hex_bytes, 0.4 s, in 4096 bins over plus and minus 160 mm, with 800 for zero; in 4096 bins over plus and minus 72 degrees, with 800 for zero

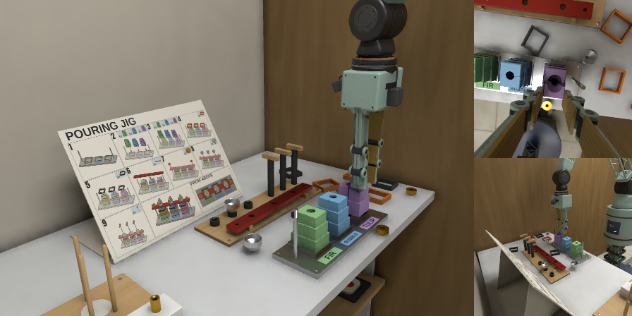R 282 329 804, 0 100 0, 69 0 72, 38. Camera 456, -1 32 95, 100 3 0

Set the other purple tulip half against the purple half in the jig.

8257F7841800800800D61
